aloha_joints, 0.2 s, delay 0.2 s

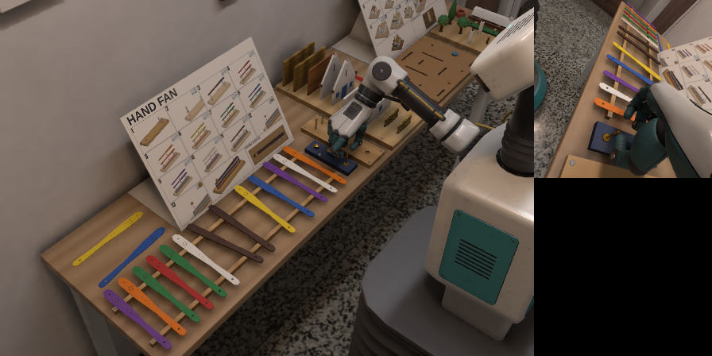R joints 20 33 98 75 -99 -63, 449 -288 834, 1 7 -100, 18 98 7, 13, tips 17 28 106, 17 67 108, 6 43 75, -10 40 66, -21 39 60. Torso joints 324. Base. Camera -102 678 1866, 45 -53 -72, -77 -64 0
[0.354, 0.584, 1.709, 1.306, -1.719, -1.100, 0.13, 0.017, 0.028, 0.106, 0.017, 0.067, 0.108, 0.006, 0.043, 0.075, -0.010, 0.040, 0.066, -0.021, 0.039, 0.060, 0.324, 0.000, 0.000, 0.000]

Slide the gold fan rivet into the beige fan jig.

[0.352, 0.550, 1.647, 1.264, -1.713, -1.178, 0.03, 0.018, 0.032, 0.107, 0.018, 0.062, 0.108, 0.006, 0.043, 0.074, -0.010, 0.040, 0.066, -0.021, 0.039, 0.060, 0.324, 0.000, 0.000, 0.000]
